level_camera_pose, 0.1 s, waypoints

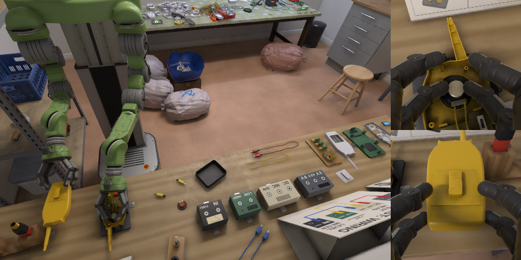R -491 738 393, 20 52 -83, -97 0 -23, 46, tips 18 -31 147, 18 31 146, -18 38 147, -18 -38 147. L -281 798 300, 3 60 -80, -100 -1 -4, 24, tips 18 20 147, 18 -20 147, -18 -15 147, -18 17 147. Base. Camera 846, 2 73 68, 100 -3 0
R377685348520552417403500477046t500500500i500500500m500500500r500500500 L430700325503560420400499496024t500500500i500500500m500500500r500500500 B500500500

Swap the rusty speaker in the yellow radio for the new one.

R377685348521552417403500476046i500501500m500457485r500543485 L430699325503559420400499496026t500502500i500499500m500500501r500501501
